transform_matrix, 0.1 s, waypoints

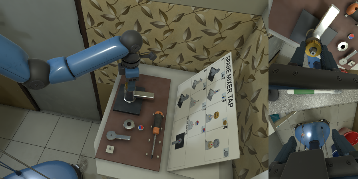R 454 -81 141, 0 0 -100, 0 -100 0, 94. L 501 449 129, -1 0 -100, 33 -94 0, 39. Base. Camera 583 -70 786, -7 60 -80, 99 16 3
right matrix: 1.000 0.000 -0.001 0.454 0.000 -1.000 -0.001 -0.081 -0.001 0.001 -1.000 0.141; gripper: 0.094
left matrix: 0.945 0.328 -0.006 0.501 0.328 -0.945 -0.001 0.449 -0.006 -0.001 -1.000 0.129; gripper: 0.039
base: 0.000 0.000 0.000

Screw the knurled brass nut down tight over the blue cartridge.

right matrix: 1.000 0.000 0.000 0.454 0.000 -1.000 0.000 -0.081 0.000 0.000 -1.000 0.142
left matrix: 0.945 0.328 -0.004 0.501 0.328 -0.945 0.001 0.449 -0.003 -0.002 -1.000 0.124; gripper: 0.034
